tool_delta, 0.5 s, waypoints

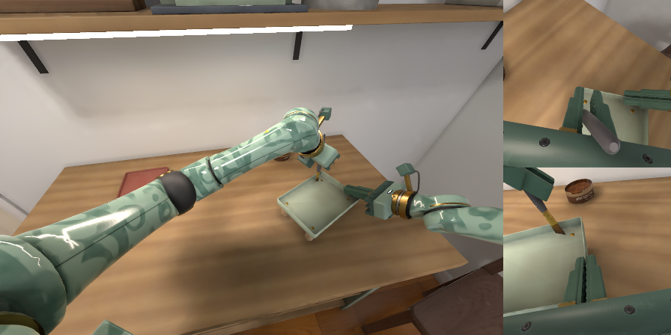R 293 434 367, -52 47 71, 81 1 59, 2. L 213 367 420, 55 74 38, 59 -2 -81, 10. Base. Head 19 43. Camera 498, 0 68 73, 100 0 0

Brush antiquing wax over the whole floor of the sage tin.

R499500501501499500498 L499603503502499501490 B500500500
